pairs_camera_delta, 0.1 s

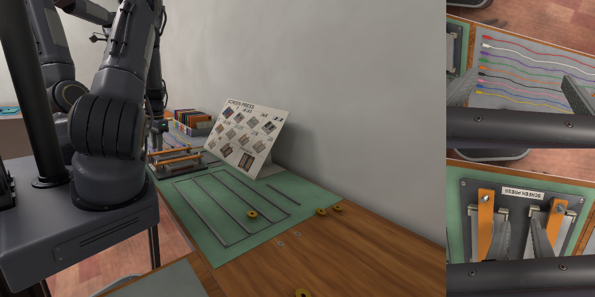R -272 -6 871, -5 93 35, -73 -27 62, 26. L -496 -350 1000, -4 94 35, -69 -28 66, 110. Base. Camera 408, 4 -94 -35

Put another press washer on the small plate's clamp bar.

R: position x=+49 y=+17 z=-33 rotation rx=+0.0 ry=-3.1 rz=-1.7 | L: position x=+0 y=+0 z=+0 rotation rx=+0.1 ry=+0.0 rz=+0.0
